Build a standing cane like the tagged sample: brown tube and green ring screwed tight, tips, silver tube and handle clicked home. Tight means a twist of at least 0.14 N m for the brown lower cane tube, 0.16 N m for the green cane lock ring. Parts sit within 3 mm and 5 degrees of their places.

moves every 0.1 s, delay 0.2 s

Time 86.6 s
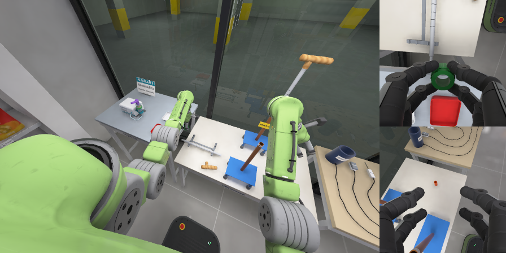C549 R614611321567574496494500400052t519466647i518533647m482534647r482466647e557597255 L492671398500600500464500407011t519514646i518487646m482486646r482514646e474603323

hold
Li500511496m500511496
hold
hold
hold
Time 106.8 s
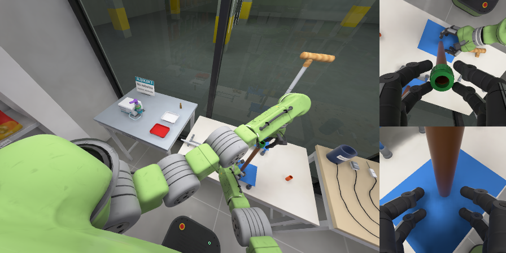C549 R582712336563574524535500406052t519466647i518533647m482533647r482465647e546628255 L590635338497600499405497469029t519522646i518478646m482478646r482523646e525579299

L500500500500437500500
Rm500505501 L500499500500436500500
Rr500494501 L499499500500436500500
Rr500494500 L499500501501437500500
Rr500495500 L499500500501437500500
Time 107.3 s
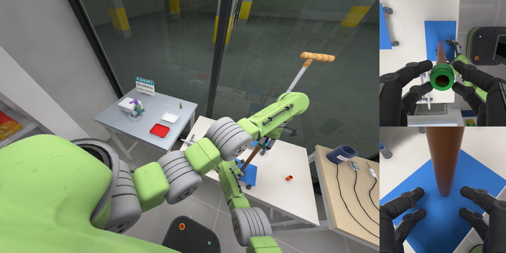C549 R582712336563574524535500406052t519466647i518533647m482533647r482465647e546628254 L589634338499600497488497401029t519522646i518478646m482478646r482523646e524572299

L499500500500437500500
R501506496m500505501 L499500500500437500500
L499500500500441500500
R501507496r500498501 L499500499500462500500
L500499499500484500500
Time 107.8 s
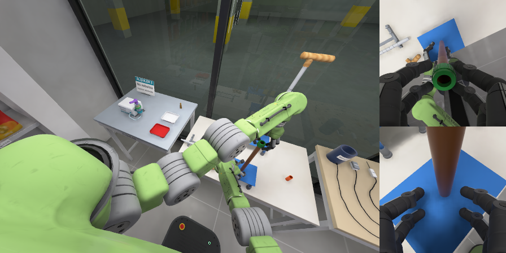C549 R582712336563574523535500406052t519466647i518533647m482533647r482463647e546628254 L589635338501600498576498435029t519522646i518478646m482478646r482523646e523573299

Rr500499501
Rm500505501
hold
Rr500499500 L499500500
Rr500499500 L499500499500502500500t500495500i500504500m500503500r500496500
Rr500500501 L500500499500505500500e500507500
